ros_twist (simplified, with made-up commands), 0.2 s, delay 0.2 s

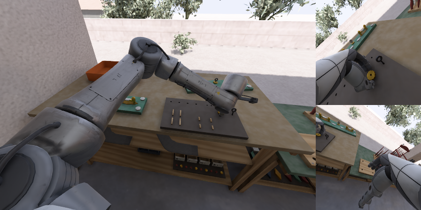R 502 -452 254, 0 0 -100, 100 0 0, 104, tips 9 -10 133, 25 112 135, 7 113 135, -11 113 131. L 732 -8 37, 0 1 -100, -100 -9 0, 39, tips 14 -23 134, 25 -79 135, 7 -78 135, -11 -44 72. Base. Head 29 39. Camera 130 40 481, 68 38 -63, 49 -87 0

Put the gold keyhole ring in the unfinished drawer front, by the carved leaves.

right_twist: {linear: {x: 0.000, y: 0.000, z: 0.000}, angular: {x: 0.00, y: 0.00, z: 0.00}}
right_gripper: {position: 0.104}
right_thumb: {thumb_x: 0.000, thumb_y: 0.000, thumb_z: 0.000}
right_index: {index_x: 0.000, index_y: 0.000, index_z: 0.000}
right_middle: {middle_x: 0.000, middle_y: 0.000, middle_z: 0.000}
right_ring: {ring_x: 0.000, ring_y: 0.000, ring_z: 0.000}
left_twist: {linear: {x: 0.001, y: -0.001, z: -0.005}, angular: {x: 0.00, y: 0.00, z: 0.00}}
left_gripper: {position: 0.039}
left_thumb: {thumb_x: 0.000, thumb_y: 0.000, thumb_z: 0.000}
left_index: {index_x: 0.000, index_y: 0.000, index_z: 0.000}
left_middle: {middle_x: 0.000, middle_y: 0.000, middle_z: 0.000}
left_ring: {ring_x: 0.000, ring_y: 0.000, ring_z: 0.000}
cmd_vel: {linear: {x: 0.000, y: 0.000}, angular: {z: 0.00}}
head: {pan: 0.00, tilt: 0.00}
